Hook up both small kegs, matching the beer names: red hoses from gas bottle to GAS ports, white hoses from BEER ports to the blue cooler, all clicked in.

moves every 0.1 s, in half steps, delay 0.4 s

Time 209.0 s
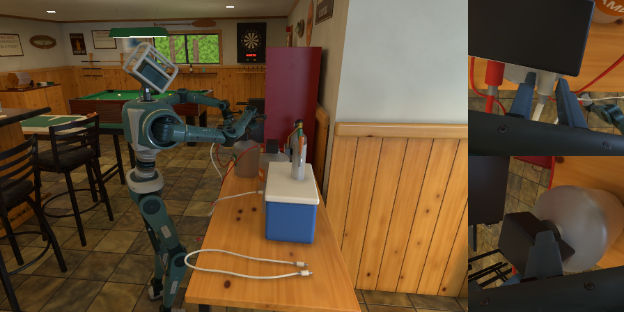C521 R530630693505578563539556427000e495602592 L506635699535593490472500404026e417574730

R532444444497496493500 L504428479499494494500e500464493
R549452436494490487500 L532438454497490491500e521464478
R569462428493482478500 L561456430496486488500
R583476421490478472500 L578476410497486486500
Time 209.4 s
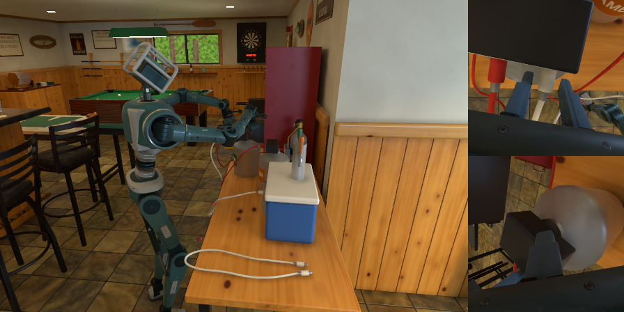C521 R530627692505577563539557427000e496602591 L505632699535593490472500404033e416573730

R589486415489476469500 L584492402499486487500
R589496412489476469500e512478460 L582504401499490490500e579498420
R587506411489476469500 L579512401498492492500e572504416
R586516413490478472500 L576522402500494493500e570514407
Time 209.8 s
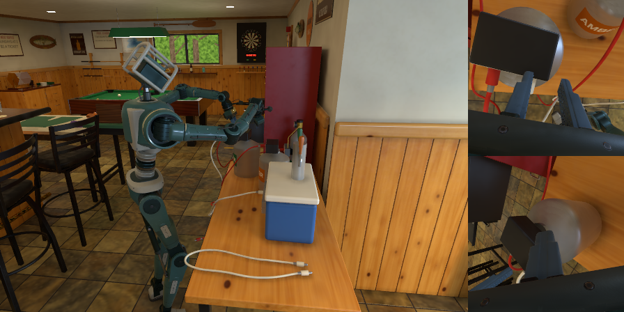C521 R540616679508579561550550429000e500596583 L510619691541591490478499402033e420566726

R583528413490482472500 L574534402501498496500e568528401
R571532425489486476500 L561538414e557536406
R541522455493492486500 L536524449e529524445
R513506487 Le509508482
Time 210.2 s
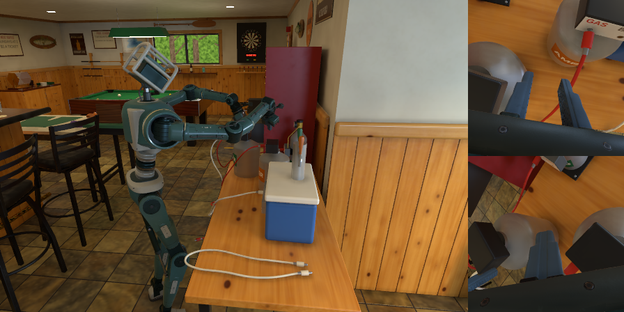C521 R556615663514581557568534435000e502592575 L526619672547588493485500401033e436566710

L499500504
L499500502498502499500
R500500500
L500502500
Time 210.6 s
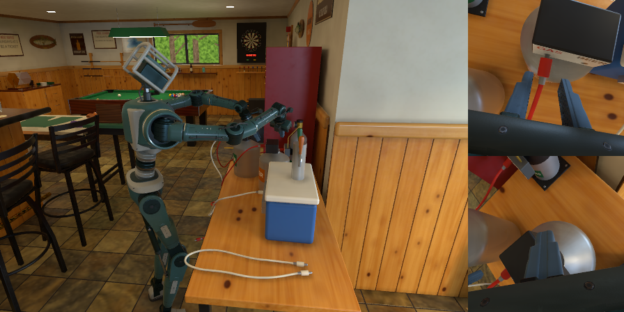C521 R572621645522582554581516443000e503592570 L540626652549587494487500401033e447572692

hold
hold
R500502500
R502502501
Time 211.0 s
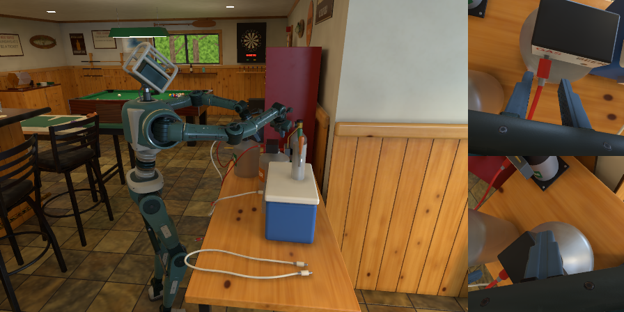C521 R572621645522582553581515443000e503592570 L540626653549587493486500401033e447572692

hold
hold
hold
hold
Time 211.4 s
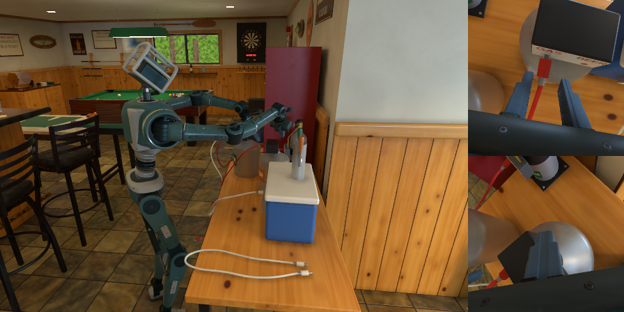C521 R572621645522582553581515443000e503592570 L540626653549587493486500401033e447572693

hold
hold
hold
hold
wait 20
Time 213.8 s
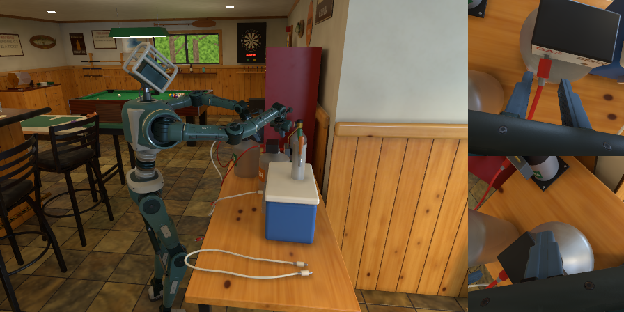C521 R572621645522582553581515443000e503592570 L540626653549587493486500401033e447572693

hold
hold
hold
hold
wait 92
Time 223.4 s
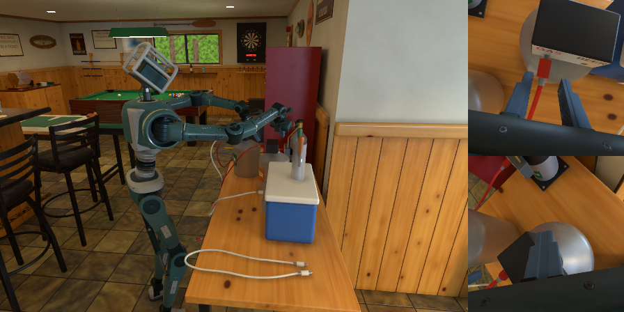C521 R572621645522582553581515443000e503592570 L540626653549587493486500401033e447572693

hold
hold
hold
hold
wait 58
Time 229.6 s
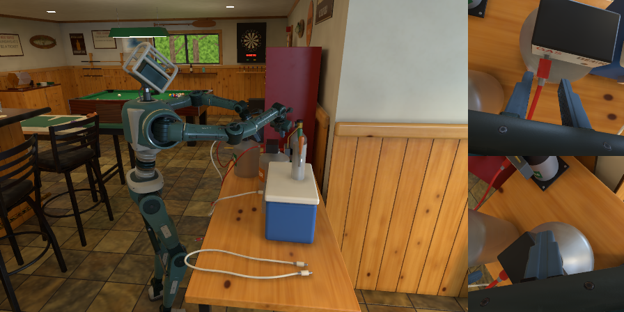C521 R572621645522582553581515443000e503592570 L540626653549587493486500401033e447572693

hold
hold
hold
hold
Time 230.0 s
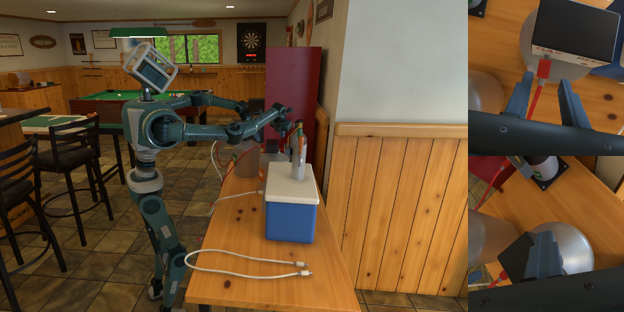C521 R572621645522582553581515443000e503592570 L540626653549587493486500401033e447572693

hold
hold
hold
hold
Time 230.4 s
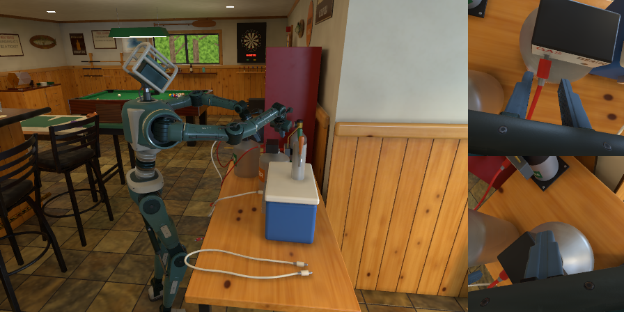C521 R572621645522582553581515443000e503592570 L540626653549587493486500401033e447572693

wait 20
R504520512 L516528501499500494500
R506540523 L529552500499500490500
R506550530 L529554500499500490500
R503544528 L520534499498500492500
R491528521 L510520499499500494500
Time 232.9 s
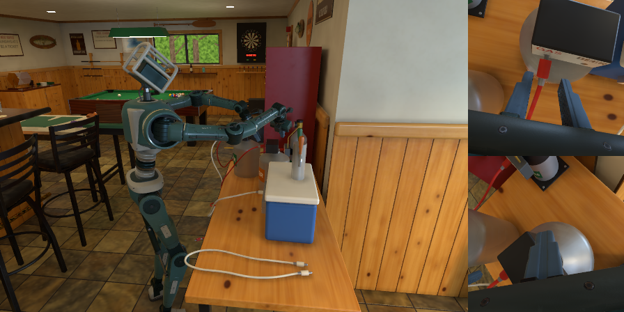C521 R572621645522582553581515443000e503592570 L540626653550586493486500401033e447572693

R481510511 L504512501
R484502502 L503504499
R494502498
hold
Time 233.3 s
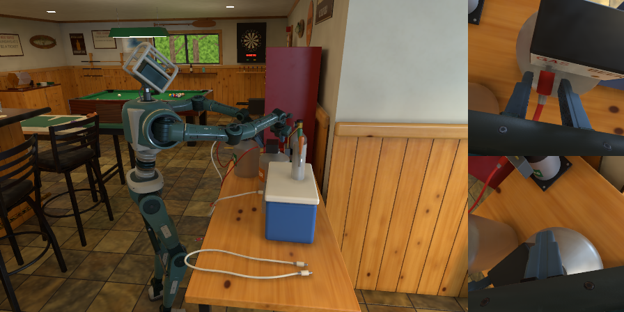C521 R573630651522582553581515444000e502595577 L545635653555583492486500401033e448579691

L497498501500500500467
hold
hold
hold
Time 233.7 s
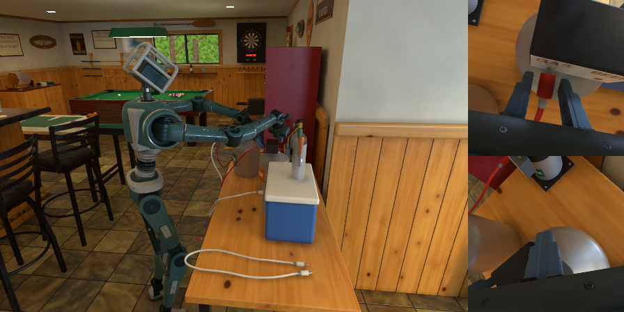C521 R571631652523581553581515443000e502597575 L546637653556583492486500401033e449580690

hold
hold
hold
hold
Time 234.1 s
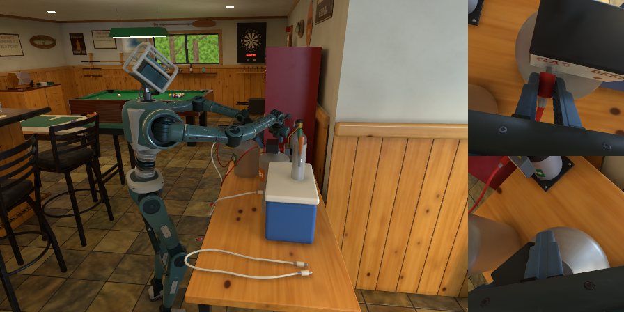C521 R571631652523581553581515443000e502597575 L546637653556583492486500401018e449580690

hold
hold
hold
hold
